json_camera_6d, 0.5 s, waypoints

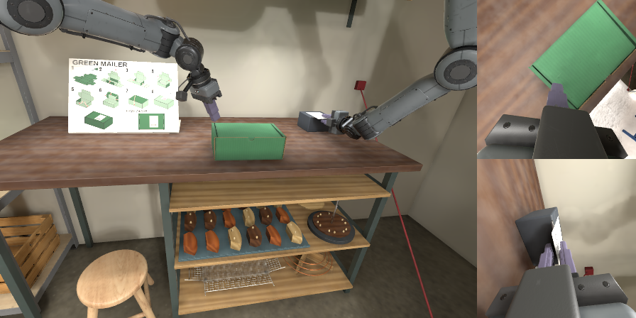R 397 -185 1050, -22 -33 92, 3 -94 -33, 16. L -79 -143 770, 26 69 67, 69 35 -63, 0. Base. Camera 336, 6 -90 -43
{"right": {"position": [0.397, -0.185, 1.050], "rotation": [-0.974, 0.045, -0.221, 0.032, -0.943, -0.332], "gripper": 0.016}, "left": {"position": [-0.079, -0.143, 0.770], "rotation": [0.671, -0.632, 0.388, 0.694, 0.350, -0.629], "gripper": 0.000}, "base": [0.000, 0.000, 0.000]}

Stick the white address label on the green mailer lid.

{"right": {"position": [0.397, -0.185, 1.050], "rotation": [-0.974, 0.045, -0.221, 0.032, -0.943, -0.332], "gripper": 0.002}, "left": {"position": [-0.079, -0.143, 0.770], "rotation": [0.671, -0.632, 0.388, 0.694, 0.350, -0.629], "gripper": 0.000}, "base": [0.000, 0.000, 0.000]}
